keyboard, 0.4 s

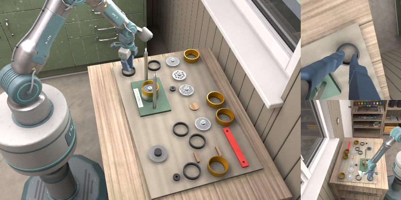R -107 1135 1184, 1 100 3, 41 -4 91, 19. Base. Camera 1182, 0 77 64, 100 0 0

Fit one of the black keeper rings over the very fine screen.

> a1 f10 w4
